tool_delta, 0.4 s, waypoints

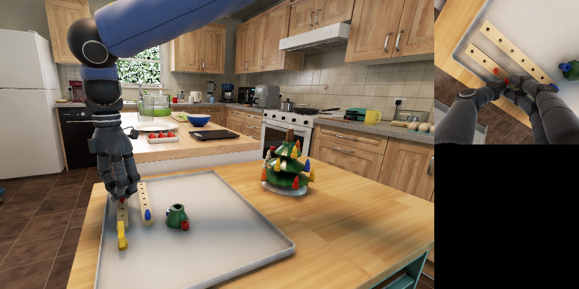R -250 267 477, 4 100 0, 87 -3 -49, 0, tips 0 -11 176, 15 13 179, -15 5 175. Base. Camera 318, 1 26 97, 100 -3 0

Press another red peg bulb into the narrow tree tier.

R511509447500500503500t500508497i500490496m500499500
